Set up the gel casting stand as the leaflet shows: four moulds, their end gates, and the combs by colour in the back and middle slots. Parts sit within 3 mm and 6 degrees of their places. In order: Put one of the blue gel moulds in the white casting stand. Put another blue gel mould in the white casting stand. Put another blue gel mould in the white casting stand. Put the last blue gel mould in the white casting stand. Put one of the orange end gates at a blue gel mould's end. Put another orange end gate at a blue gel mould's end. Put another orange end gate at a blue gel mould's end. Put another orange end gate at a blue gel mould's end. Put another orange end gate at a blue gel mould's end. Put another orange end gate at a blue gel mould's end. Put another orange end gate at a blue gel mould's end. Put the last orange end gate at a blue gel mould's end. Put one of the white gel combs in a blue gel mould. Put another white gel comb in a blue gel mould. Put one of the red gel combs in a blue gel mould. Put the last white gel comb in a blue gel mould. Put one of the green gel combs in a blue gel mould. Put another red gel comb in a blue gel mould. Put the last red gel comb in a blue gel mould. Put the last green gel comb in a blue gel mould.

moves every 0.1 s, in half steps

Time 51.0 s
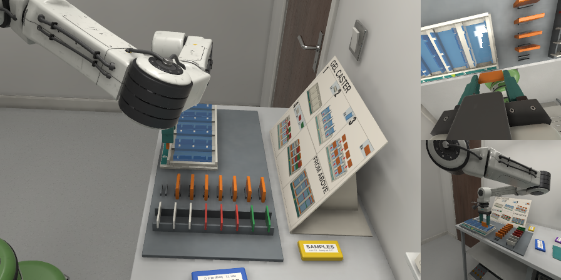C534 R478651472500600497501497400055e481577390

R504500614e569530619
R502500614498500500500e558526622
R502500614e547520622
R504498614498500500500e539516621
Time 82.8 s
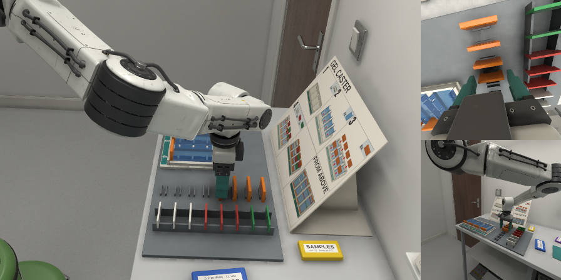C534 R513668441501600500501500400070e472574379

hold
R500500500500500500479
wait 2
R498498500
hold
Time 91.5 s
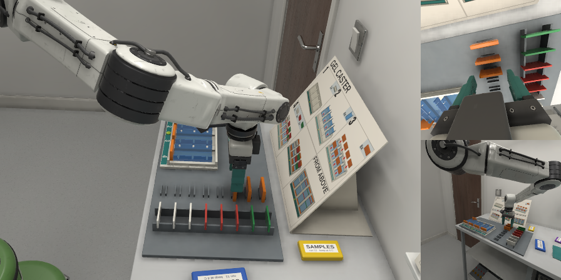C534 R521662441500600500501500400070e476570382

R498524500
R498528500
R500520500
hold
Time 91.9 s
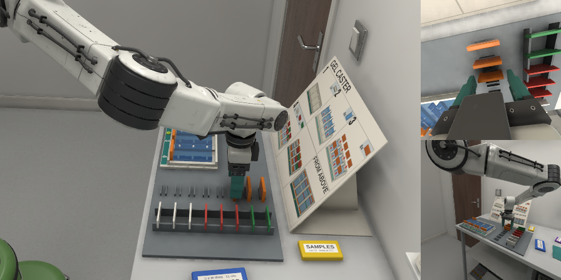C534 R521668441500600499501499400070e476573382

hold
hold
R500500500500500498479
Re495508497
hold
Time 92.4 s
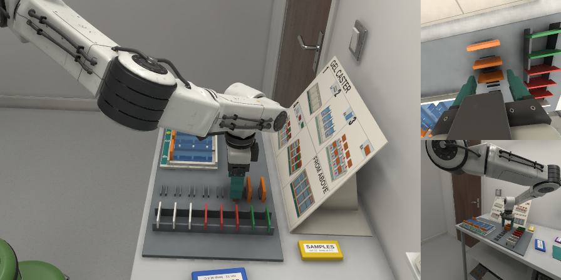C534 R521668441501600500501500400070e476574382

hold
R500498500
hold
hold
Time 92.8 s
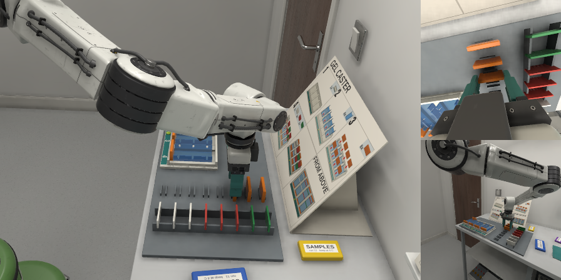C534 R521668441501600500501500400055e475574382

hold
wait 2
R500466500
R500434502
R498428508
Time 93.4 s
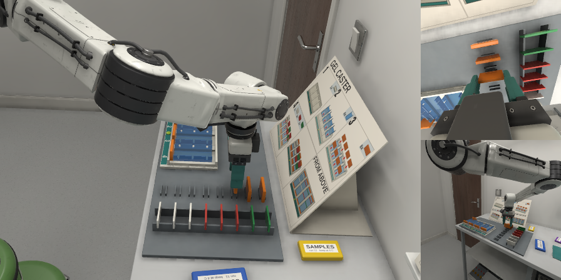C534 R521659442501600500501500400055e475570381

R495442521500500502500
R491456551498500501500
R485466581
R483482599496500501500
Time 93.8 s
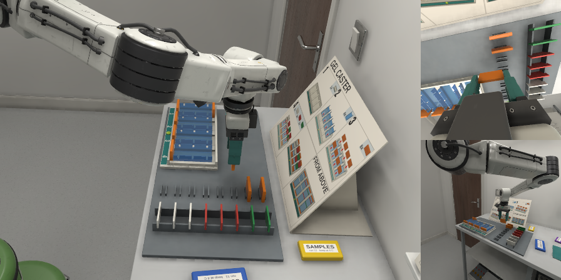C534 R519651451500600499501499400055e480564385

R482494603
R481500605498500500500
R481500605498498500500
R481498605e545514584
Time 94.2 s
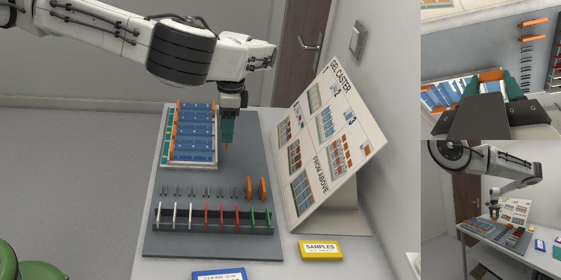C534 R515651475500600496502496400055e491565401

R481498605498500500500e541514589
R482500603498502500500e536516592
R480500604498500500500
R481502605498500500500
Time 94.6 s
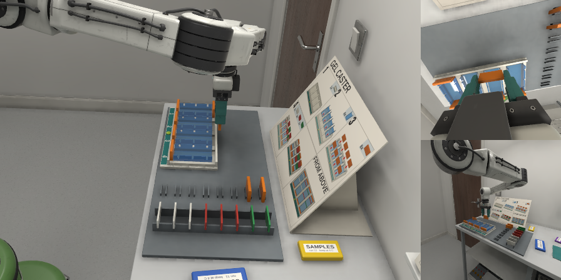C534 R511651497500600494501494400055e498568420

R483504599498500500500
R486514579498500500500
R488520555
R495516528
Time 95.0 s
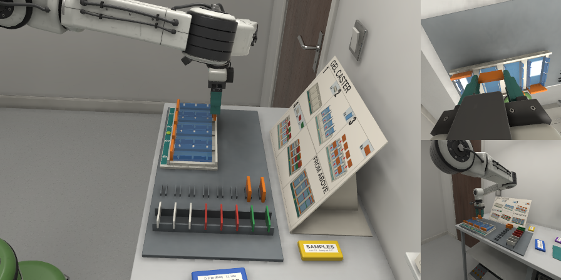C534 R508653511500600493501493400055e501570436

R499506510
R500500500
hold
hold
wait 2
